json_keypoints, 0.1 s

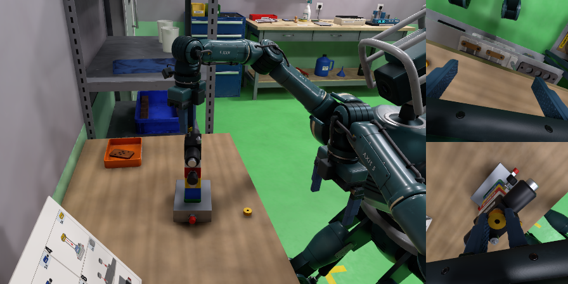R 550 -219 262, 1 0 -100, -76 -65 0, 24. L 290 94 187, 0 0 -100, 0 100 0, 110. Base. Camera 734 556 646, -28 -83 -48, -95 30 3
{"right": {"points": [549.2, -218.4, 381.6, 566.7, -204.3, 261.7, 533.0, -232.9, 261.5]}, "left": {"points": [290.0, 94.4, 307.5, 289.9, 159.3, 187.5, 289.9, 29.3, 187.5]}, "base": [0.0, 0.0, 0.000]}

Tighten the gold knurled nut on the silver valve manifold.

{"right": {"points": [548.5, -218.2, 381.1, 557.7, -216.1, 261.1, 538.3, -220.6, 261.1]}, "left": {"points": [289.6, 94.2, 307.6, 289.6, 159.1, 187.6, 289.6, 29.1, 187.6]}}
